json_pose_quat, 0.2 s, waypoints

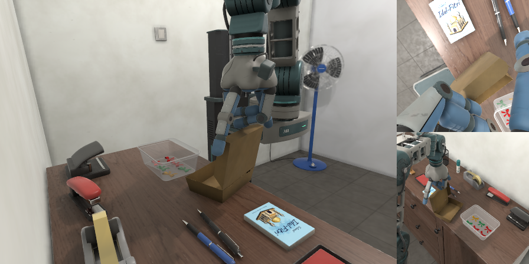R 378 -425 138, 0 0 -100, -96 -29 0, 0, tips 0 22 128, 105 0 152, 0 -18 96, -105 0 152. Camera 716 -762 286, -81 52 -28, 55 83 -4
{"arm": {"position": [0.378, -0.425, 0.138], "rotation": [0.000, 0.803, -0.596, -0.001], "gripper": 0.000, "thumb": [0.000, 0.022, 0.128], "index": [0.105, 0.000, 0.152], "middle": [0.000, -0.018, 0.096], "ring": [-0.105, 0.000, 0.152]}}

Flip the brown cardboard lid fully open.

{"arm": {"position": [0.369, -0.427, 0.139], "thumb": [0.000, 0.028, 0.121], "index": [0.106, 0.000, 0.152], "middle": [0.000, -0.023, 0.095]}}
